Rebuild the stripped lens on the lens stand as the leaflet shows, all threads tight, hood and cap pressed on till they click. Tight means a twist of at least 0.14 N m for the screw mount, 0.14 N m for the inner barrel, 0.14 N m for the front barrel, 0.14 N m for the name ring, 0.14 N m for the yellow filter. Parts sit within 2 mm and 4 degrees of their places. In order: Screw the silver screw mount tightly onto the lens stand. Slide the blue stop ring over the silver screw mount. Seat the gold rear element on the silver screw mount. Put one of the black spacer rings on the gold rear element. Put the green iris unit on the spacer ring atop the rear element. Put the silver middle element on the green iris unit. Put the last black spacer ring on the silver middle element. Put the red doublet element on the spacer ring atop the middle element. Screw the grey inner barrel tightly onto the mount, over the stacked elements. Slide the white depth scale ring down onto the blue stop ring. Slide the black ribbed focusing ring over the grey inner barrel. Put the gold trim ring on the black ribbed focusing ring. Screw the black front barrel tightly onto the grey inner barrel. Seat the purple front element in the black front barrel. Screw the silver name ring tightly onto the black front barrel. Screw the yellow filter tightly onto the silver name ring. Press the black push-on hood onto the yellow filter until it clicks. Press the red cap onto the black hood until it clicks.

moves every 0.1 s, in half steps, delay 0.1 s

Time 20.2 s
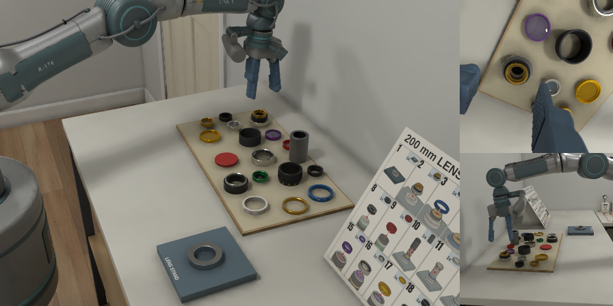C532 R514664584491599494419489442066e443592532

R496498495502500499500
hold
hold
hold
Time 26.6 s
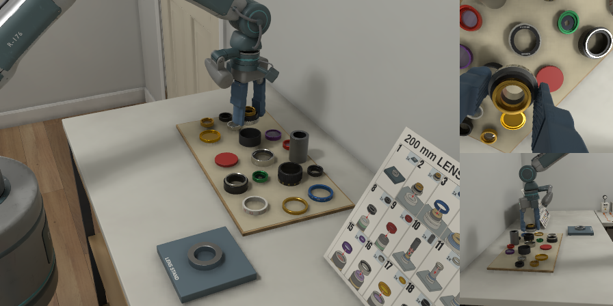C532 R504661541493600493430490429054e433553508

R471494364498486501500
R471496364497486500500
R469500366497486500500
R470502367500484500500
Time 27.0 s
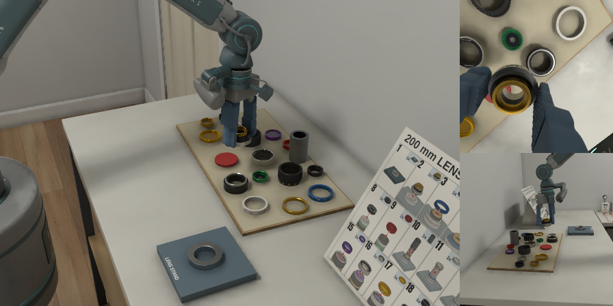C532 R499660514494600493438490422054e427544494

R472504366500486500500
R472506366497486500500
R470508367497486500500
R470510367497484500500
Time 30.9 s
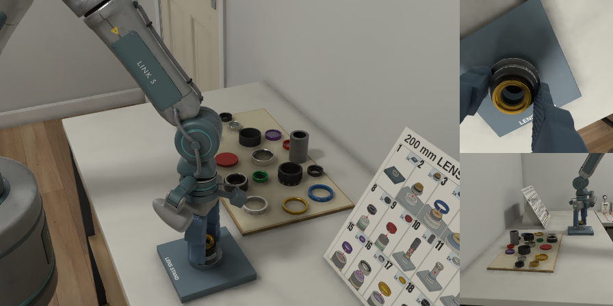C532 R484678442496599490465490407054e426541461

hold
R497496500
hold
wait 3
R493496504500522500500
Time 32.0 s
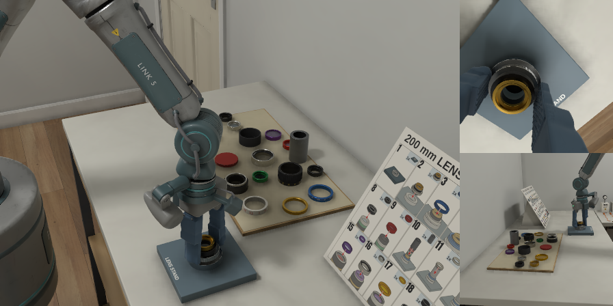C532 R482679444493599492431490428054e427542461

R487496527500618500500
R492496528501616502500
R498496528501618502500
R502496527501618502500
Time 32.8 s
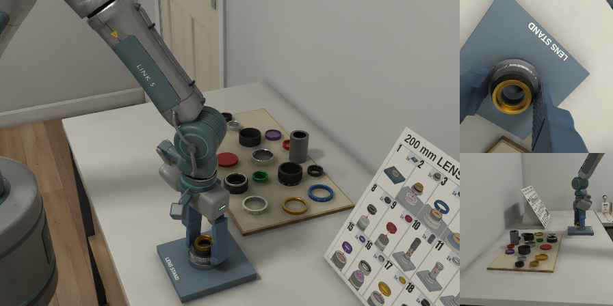C532 R483679454493600507433490574054e427542462

R522496510500618500500
R522496505500620500500
R523496499500620500500
R520496493500618500500
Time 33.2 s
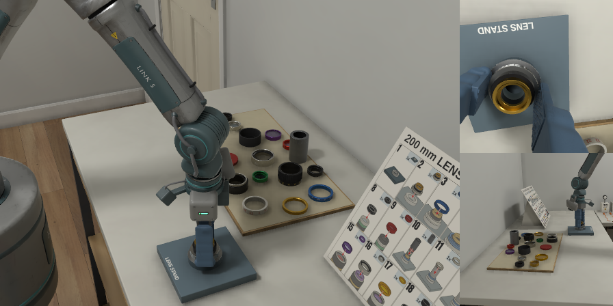C532 R488679456501599510509490599054e427542461

R519496489500618500500
R517496483500618500500
R511496480500620500500
R508498475498620501500
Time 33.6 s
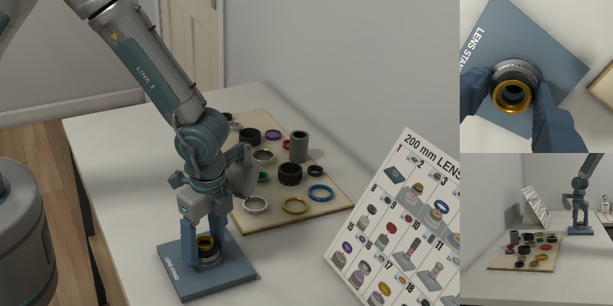C532 R493679453508599507578489562054e427542461

R502498475498620501500
R496498474498618501500
R491498474498618501500
R485496476498618501500
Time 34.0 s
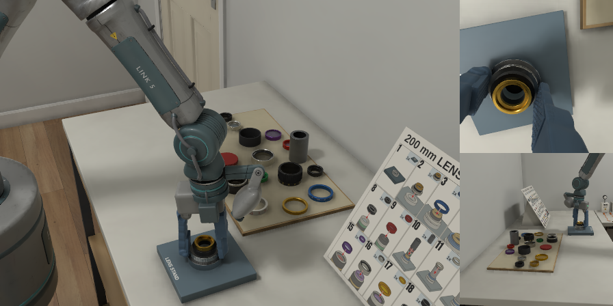C532 R494679447511599499598489484054e427542461

R482496479498618501500
R477498483500618503500
R473496487500614503500
R475496492500596503500
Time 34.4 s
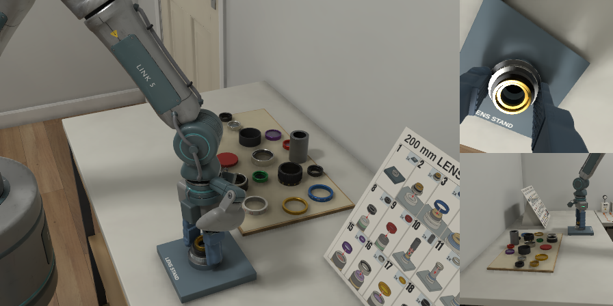C532 R491679443507599492555489417054e427542461

R482494497500570503500
R487494500500538503500
hold
hold
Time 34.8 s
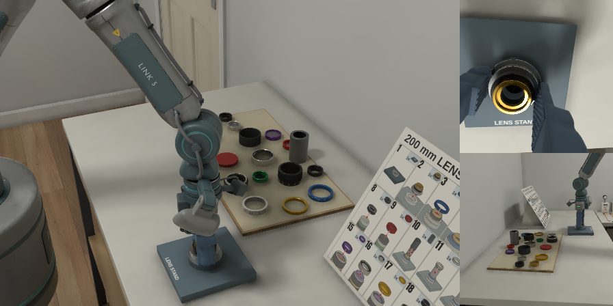C532 R488679442502599490516489402054e427542461

hold
R498496501500500500500
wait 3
R498496501500500500510
R498496501500500500509
R498494501
hold
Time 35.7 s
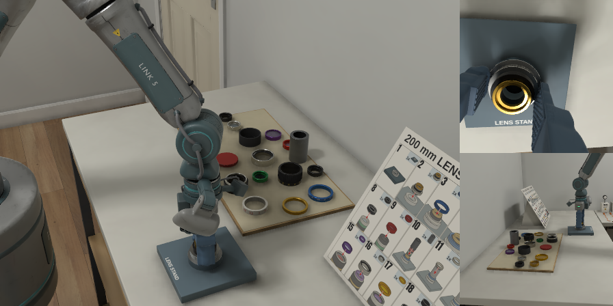C532 R488679442502599490516489402063e427542461

R497496503500498500500
R499498498502490499500
R504498499502474499500
R510498502500450500500
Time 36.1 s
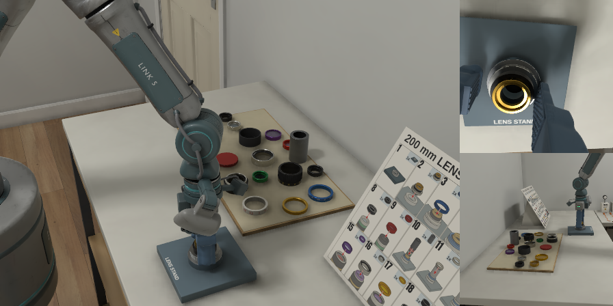C532 R488679442503599490520490403063e427542461

R516498507500424500500
R520498514500402500500
R521498519502388499500
R517498525502382499500
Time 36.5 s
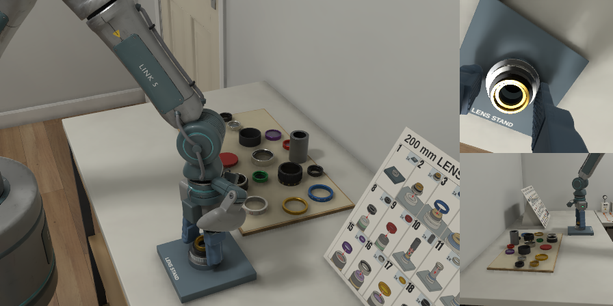C532 R492679443507599493569490428063e427542461

R511496528502382499500
R505496530502382499500
R500496531502380499500
R495498531502380499500
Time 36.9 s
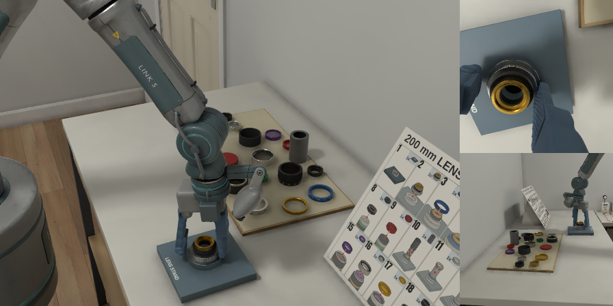C532 R495679449510600500600490502063e427542461

R486498530502380499500
R481496527502382499500
R476496524502382499500
R473496518502382499500
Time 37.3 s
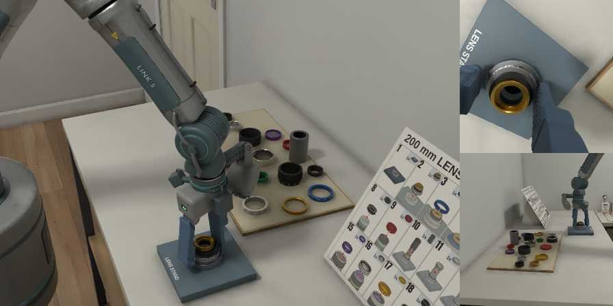C532 R492679454507599508566490575063e427542461

R469498513500380500500
R468498506500380500500
R467498502501382502500
R468496493501382502500
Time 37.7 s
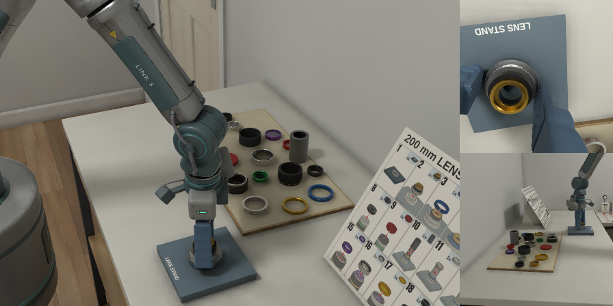C532 R486679457499600510489490599063e427542462

R470498486500382500500
R472498482500382500500
R477498480500386500500
R485496479500400500500
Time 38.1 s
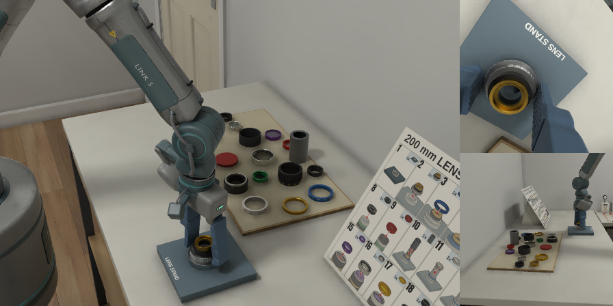C532 R481679454492600506420490559063e426542462

R490498482500422500496
R495498488500450500500
R499498493498472501478
hold
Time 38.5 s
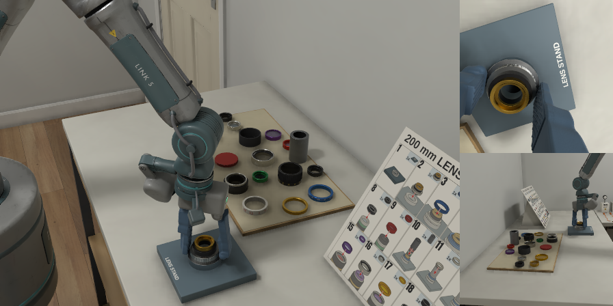C532 R480679450490600501402490515056e426542461

hold
hold
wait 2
R498498507500524500500
R500498513500552500500
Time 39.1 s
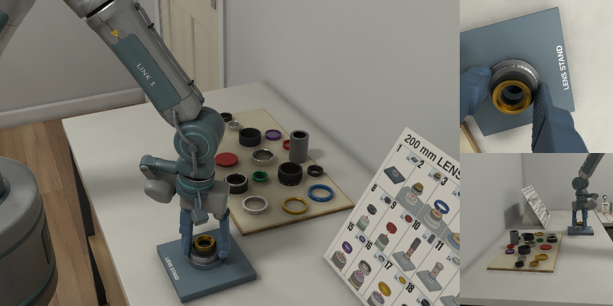C532 R480679450490599501401490512054e427542462

R505498522500588500500
R512498524500610500500
R517498523500624500500
R521498519502624499500
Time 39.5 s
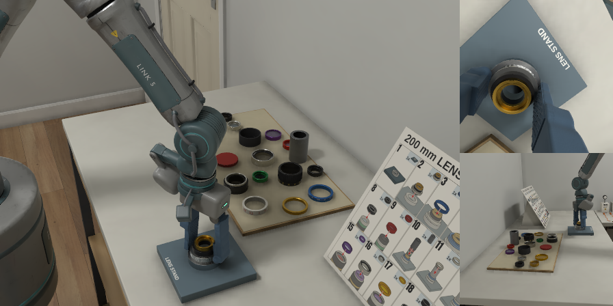C532 R482679453492600505421490561054e427542462

R526496512502626499500
R526498506500626500500
R527498498500626500500
R525498492499626498500
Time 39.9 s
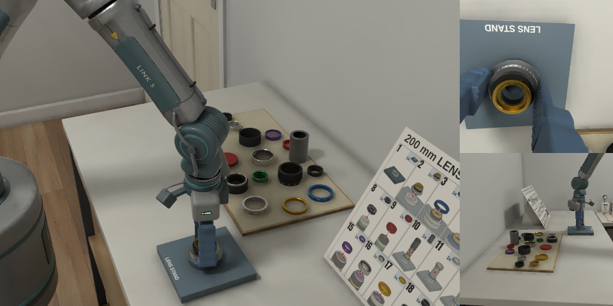C532 R487679456499599510496490599054e427542461

R522498486499626498500
R518498482499626498500
R515498477497626500500
R508498472498626501500
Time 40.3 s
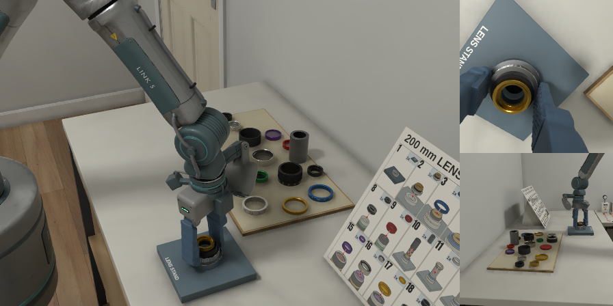C532 R493679454507599508574489567054e427542461

R502498472498626501500
R495498470498626501500
R488498471497626503500
R482498473497626503500
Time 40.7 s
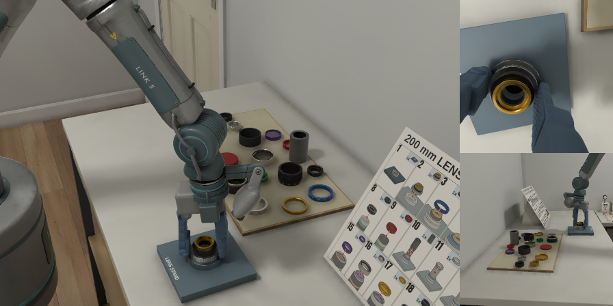C532 R494679448511599500598489486054e427542461

R476498478498624504500
R473498484500620503500
R475498490500602503500
R479498494500576503500
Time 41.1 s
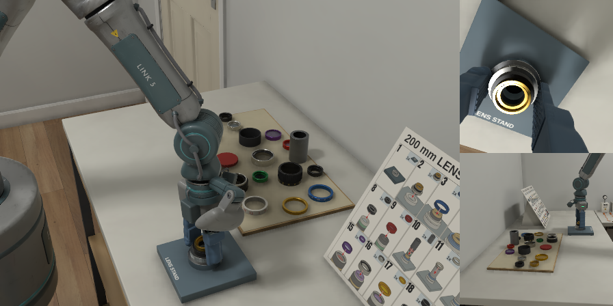C532 R491679443507599492553489416054e427542461

R486498499500542503500
hold
hold
hold
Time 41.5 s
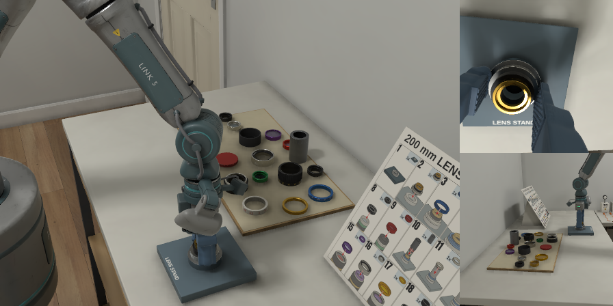C532 R489679442503599490521489403054e427542461

R496498501500500500510
R497498503500500500509
hold
hold
hold
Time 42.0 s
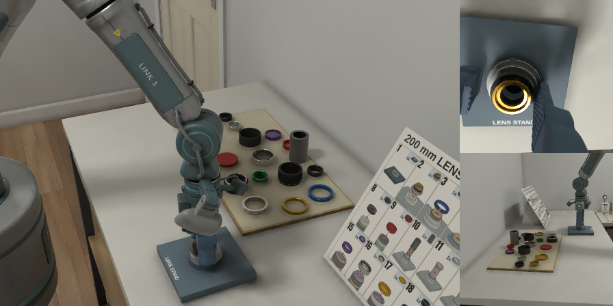C532 R489679442502599489520489403064e427542461

R497498503
R498498501503494500500
R502498499503486500500
R506498500500468500500
R513496502499446498500
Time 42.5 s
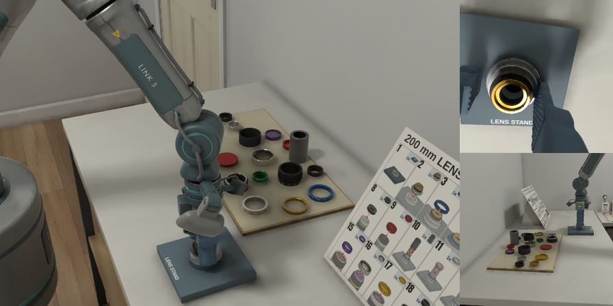C532 R489679442503600491526490404064e427542461

R516496510500420500500
R520496514502400499500
R520498523502386499500
R515498527502382499500
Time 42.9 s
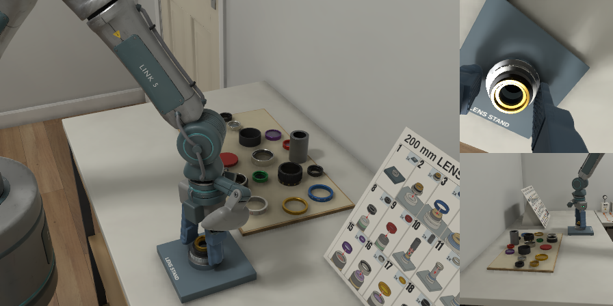C532 R493679444507600494575490434064e427542461

R509496529502382499500
R505496530502382499500
R498496531502382499500
R492498531502382499500
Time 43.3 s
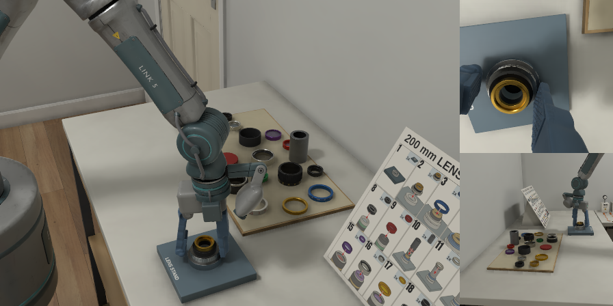C532 R495679450510600501599490510064e427543461

R485498529502382499500
R480496525502382499500
R474496522502382499500
R472496516502384499500
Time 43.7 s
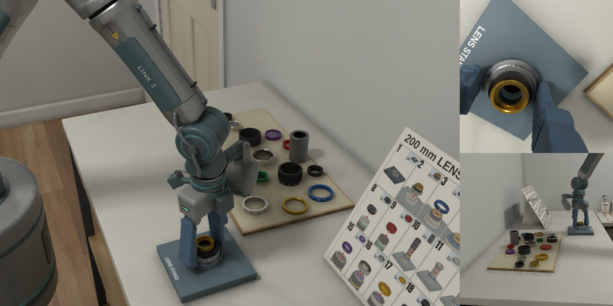C532 R492679455506599508560490579064e427542462

R469498510500384500500
R467498505501382502500
R467498499501382502500
R467498492501382502500
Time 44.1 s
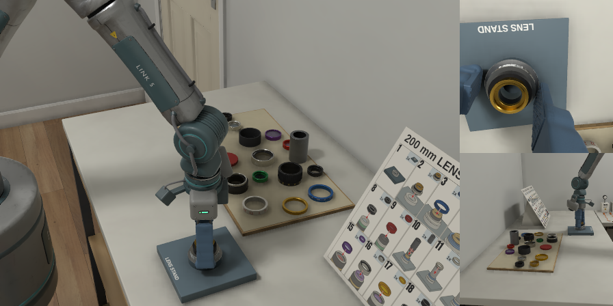C532 R486679457498599510483490598064e427542462

R470498486500382500500
R473498481500382500500
R480496480500392500500
R485496479500406500500
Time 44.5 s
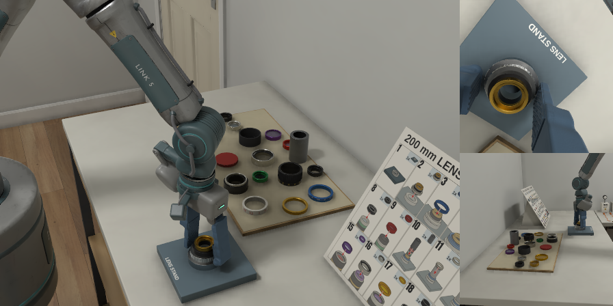C532 R481679453491599505417490555064e427542462

R493498482500428500496
R498498489500454500500
R500498494500478500478
R499496498500492500500
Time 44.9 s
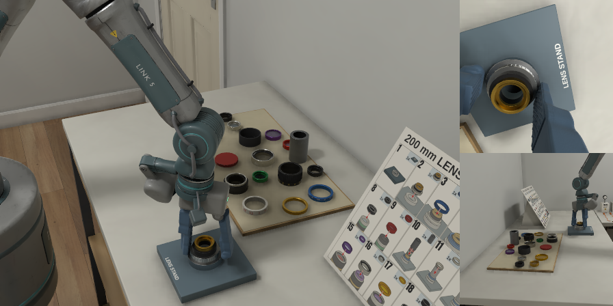C532 R480679450490599501401490513056e427542461

hold
hold
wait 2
R498498507500524500500
R500498513498554501500
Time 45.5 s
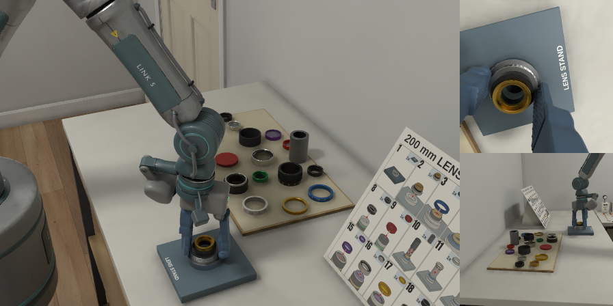C532 R480679450490599501401490511055e427542461

R507498520498588501500
R512498524500610500500
R518498521500622500500
R523498517500624500500
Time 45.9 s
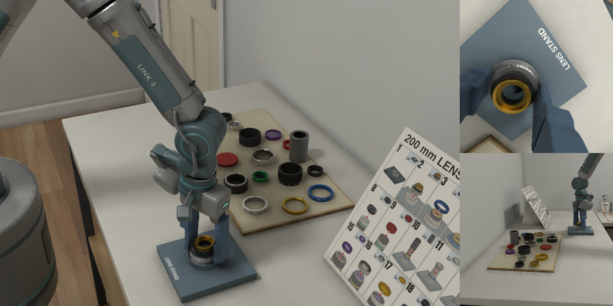C532 R482679453491599505421490561055e427542462

R526498512500626500500
R526498506500626497500
R527498498499626498500
R525498492499626498500
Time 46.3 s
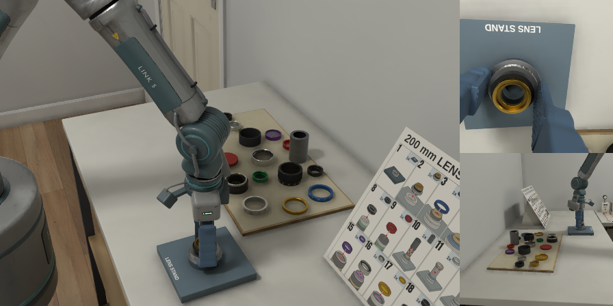C532 R487679456498599510496490599055e427543461

R522498486499626498500
R518498482497624500500
R515498477497624500500
R509498474497626500500
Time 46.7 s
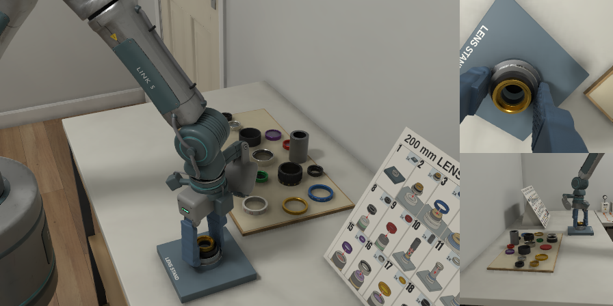C532 R493679454507599508573489567055e427542461

R502498472498626501500
R497498471498626501500
R489498472497626503500
R483498475498626504500
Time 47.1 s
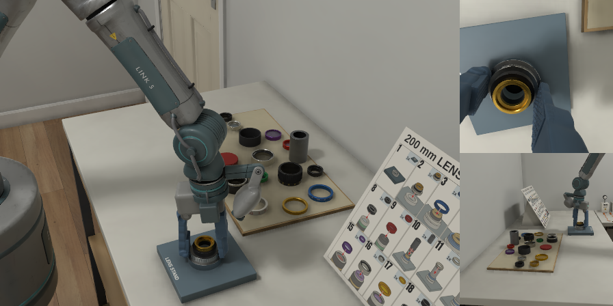C532 R494679448511599500599489487055e427542461

R476498478500626503500
R473498484500622503500
R475498490500602503500
R480498496500574503500
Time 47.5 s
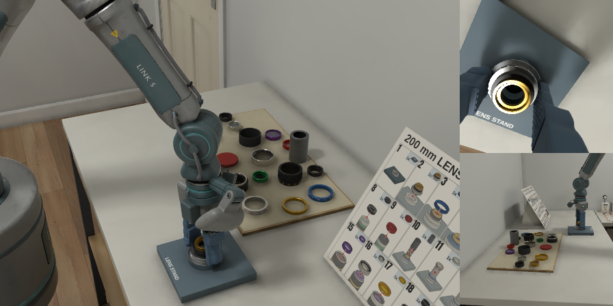C532 R491679443507599491554489416055e427542461

R489498499501540502500
R493498501501516502500
hold
hold
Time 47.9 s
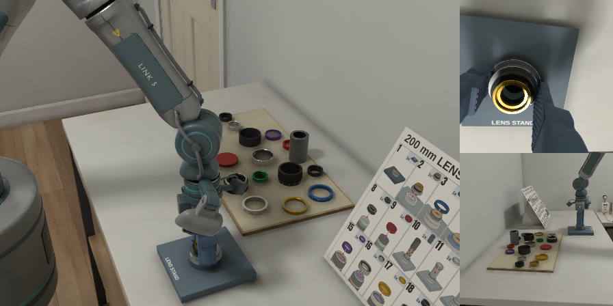C532 R489679442503599490522489403055e427542461

R497498503501500502510
R497498503501500502508
hold
hold
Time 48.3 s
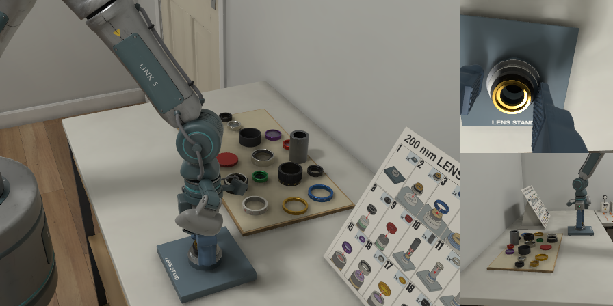C532 R489679442502599490522489403065e427542461

R498498501500498500500
R500498500500492500500
R503498500502480499500
R510498502502458499500
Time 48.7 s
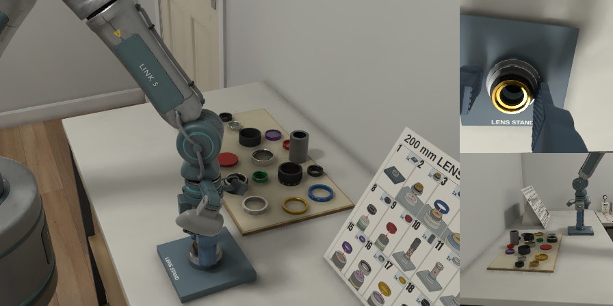C532 R489679442502599490523489403063e427542461

R515496505500434500500
R519496513500410500500
R518496518502394499500
R517498523502386499500
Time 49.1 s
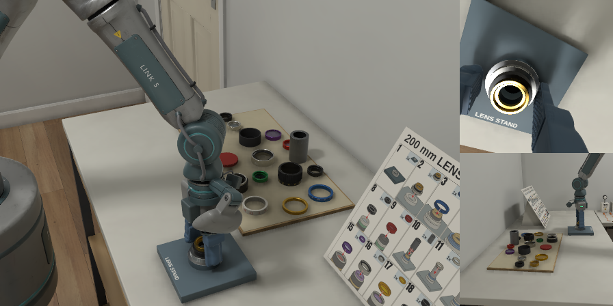C532 R492679443506599492561490421063e427543461

R512498526502384499500
R508498530502384499500
R500496531502384499500
R495496531502384499500
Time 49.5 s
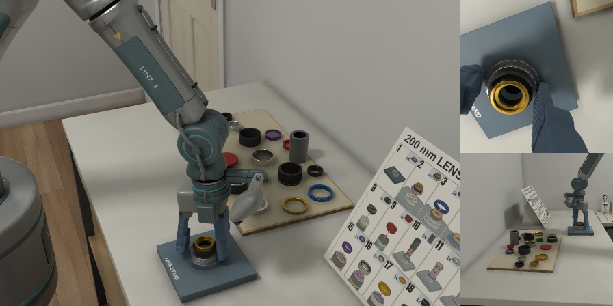C532 R495679448510600499599490489063e428543461

R489496530502384499500
R484496527502384499500
R478496524502384499500
R473498518502384499500
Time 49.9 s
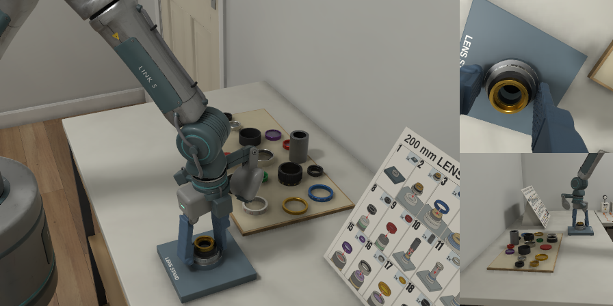C532 R493679454508600506577490564063e428543462

R469498513501382502500
R468498509501384502500
R469498503500384500500
R466498497502384499500
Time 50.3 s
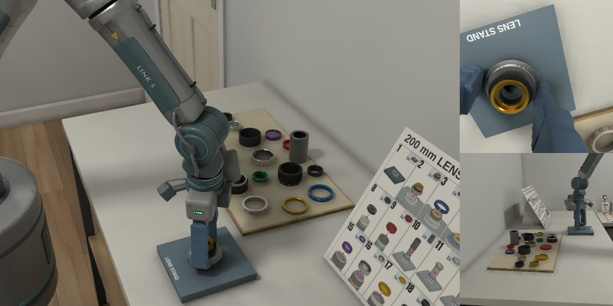C532 R488679456500600510507490599063e427542462

R468496490502384499500
R473496484501384502500
R476498478498384501500
R482498476500384500500
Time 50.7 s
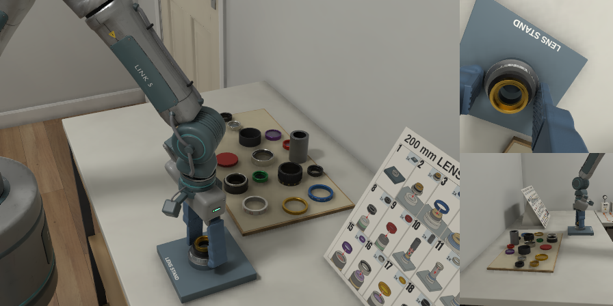C532 R482679455493599508433490573063e427542462

R485498476500388500500
R490498477500400500500
R495498478500416500496
R500496484500442500500
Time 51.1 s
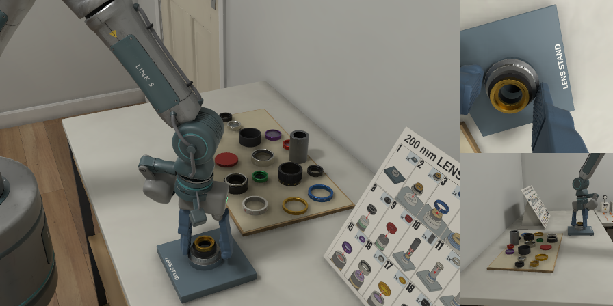C532 R480679450490599501401490506063e427542461

R503496492500466500479
hold
hold
R497498503497500500500
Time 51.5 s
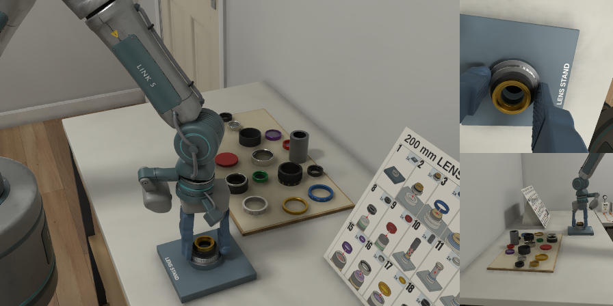C532 R480679447490599498403490477055e427542461

hold
hold
R497498508501522502500
R496498514501550502500
